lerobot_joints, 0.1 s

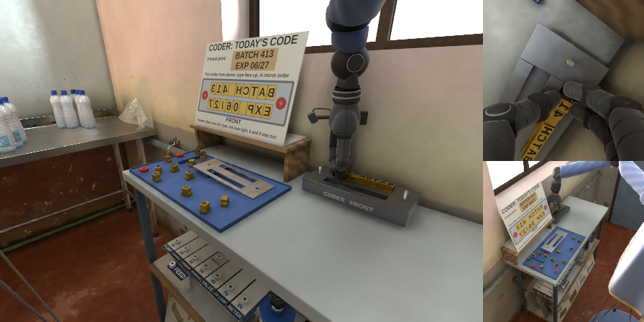R joints 102 40 -114 88 -70 5 104, 885 -308 64, 11 1 -99, 82 56 10, 6, tips 0 -15 175, 15 9 175, -15 17 178. Torso joints 639. Base. Camera 313 -606 320, 58 73 -36, 78 -63 -2
{"j1.pos": 102.5, "j2.pos": 39.9, "j3.pos": -113.7, "j4.pos": 88.4, "j5.pos": -69.6, "j6.pos": 5.3, "j7.pos": 104.3, "grip.pos": 4, "thumb_x.pos": 0.0, "thumb_y.pos": -15.4, "thumb_z.pos": 175.4, "index_x.pos": 15.2, "index_y.pos": 9.0, "index_z.pos": 175.4, "middle_x.pos": -15.2, "middle_y.pos": 17.1, "middle_z.pos": 178.4, "t1.pos": 638.8, "forward.pos": 0.0, "left.pos": 0.0, "turn_left.pos": 0.0}

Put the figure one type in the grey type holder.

{"j1.pos": 102.3, "j2.pos": 39.7, "j3.pos": -113.8, "j4.pos": 87.7, "j5.pos": -69.8, "j6.pos": 5.9, "j7.pos": 103.9, "grip.pos": 6, "thumb_x.pos": 0.0, "thumb_y.pos": -17.9, "thumb_z.pos": 175.4, "index_x.pos": 15.2, "index_y.pos": 11.5, "index_z.pos": 175.4, "middle_x.pos": -15.2, "middle_y.pos": 19.8, "middle_z.pos": 178.5, "t1.pos": 638.7, "forward.pos": 0.1, "left.pos": 0.0, "turn_left.pos": 0.0}
